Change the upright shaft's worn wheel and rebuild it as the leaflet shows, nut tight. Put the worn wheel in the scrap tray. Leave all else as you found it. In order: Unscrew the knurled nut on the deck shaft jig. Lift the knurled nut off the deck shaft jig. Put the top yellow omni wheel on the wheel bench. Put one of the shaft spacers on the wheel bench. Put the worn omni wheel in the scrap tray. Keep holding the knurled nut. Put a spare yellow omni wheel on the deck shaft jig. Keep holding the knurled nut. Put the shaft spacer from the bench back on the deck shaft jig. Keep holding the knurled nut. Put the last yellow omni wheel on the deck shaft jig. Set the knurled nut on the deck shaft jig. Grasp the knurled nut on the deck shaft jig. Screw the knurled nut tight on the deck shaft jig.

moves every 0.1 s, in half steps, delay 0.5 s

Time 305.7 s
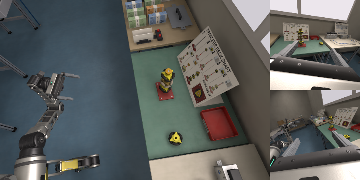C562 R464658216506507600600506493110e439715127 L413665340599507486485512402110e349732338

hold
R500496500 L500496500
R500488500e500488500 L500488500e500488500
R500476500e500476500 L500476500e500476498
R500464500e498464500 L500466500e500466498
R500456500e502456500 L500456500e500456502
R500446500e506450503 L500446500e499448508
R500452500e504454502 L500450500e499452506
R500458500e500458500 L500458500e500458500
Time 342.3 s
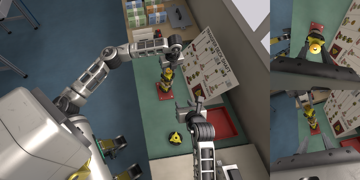C562 R544671320492565575599500511046e545665213 L534681368500600500599500511043e463638363

L500500500500612500500
L500500500500612500500
L500500500500612500500
L500500502500612500500
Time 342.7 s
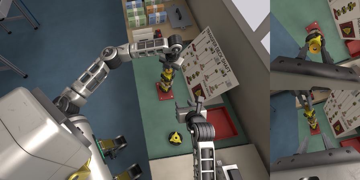C562 R544671320491565575599500511046e545665213 L534681368500600500576500434043e463638363

L500500502500612500500
L500500500500612502500
L500500500500612502500
L500500500500612500500
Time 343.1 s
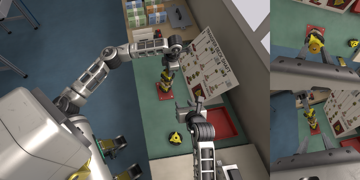C562 R544671320491565575599500511046e545665213 L534681368500600501503501400043e463638363

L500500500498612500500
L500500500500612500500
L500500500500612500500
L500500500500612500500
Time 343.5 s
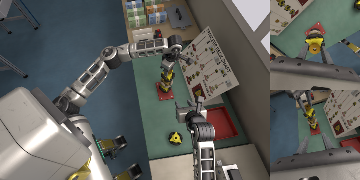C562 R544671320492565575599500511046e545665213 L534681368500600501428500431043e463638363

L500500500500612500500
L500500500500612500500
L500500500500604502500
L500500500500566502500
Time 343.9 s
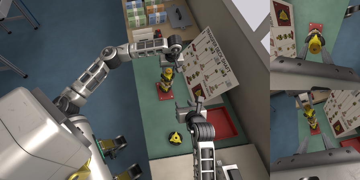C562 R545671320491565575599500511046e545665213 L534681368500600501400500506043e463638363

L500500498500524500500
L500500500
L500500500500500500482
hold
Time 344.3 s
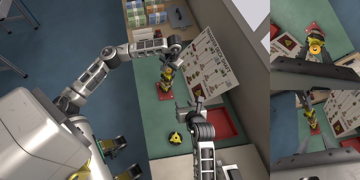C562 R544671320491565575599500511046e545665213 L534681368501600500437500577043e462638364

hold
hold
hold
hold
